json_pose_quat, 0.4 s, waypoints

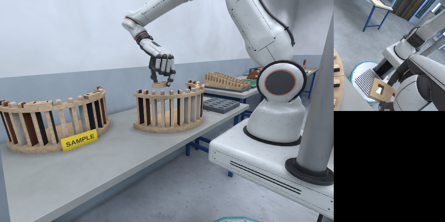R 522 61 278, -1 2 -100, -96 -27 0, 27, tips 21 34 177, 21 100 178, 9 64 89, -14 61 80, -31 59 72. Base. Camera -71 610 402, 68 -66 -31, -70 -71 -2
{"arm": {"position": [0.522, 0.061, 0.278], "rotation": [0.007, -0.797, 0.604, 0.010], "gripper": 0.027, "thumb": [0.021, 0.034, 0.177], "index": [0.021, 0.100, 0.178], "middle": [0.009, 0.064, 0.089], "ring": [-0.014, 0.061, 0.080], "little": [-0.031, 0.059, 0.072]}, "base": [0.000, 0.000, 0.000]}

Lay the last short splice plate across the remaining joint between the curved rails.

{"arm": {"position": [0.552, -0.025, 0.258], "rotation": [0.010, -0.642, 0.767, 0.004], "gripper": 0.012, "thumb": [0.022, 0.046, 0.174], "index": [0.023, 0.086, 0.175], "ring": [-0.014, 0.061, 0.079], "little": [-0.030, 0.059, 0.072]}}
